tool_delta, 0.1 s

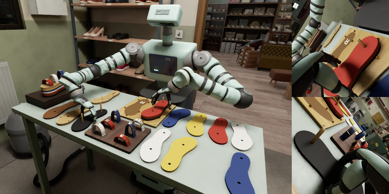R -271 462 785, -1 100 -5, 88 -1 -48, 66, tips 13 0 104, 18 76 105, 4 81 105. L 97 412 853, -6 100 -6, 87 3 -49, 80, tips 12 7 104, 17 -85 105, 3 -85 105. Base. Camera 473, 1 40 92, 100 -3 0

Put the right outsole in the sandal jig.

R500500493500500500484t500512501i500494501m500494500 L501553496499501496499t500499500i500499500m500499500
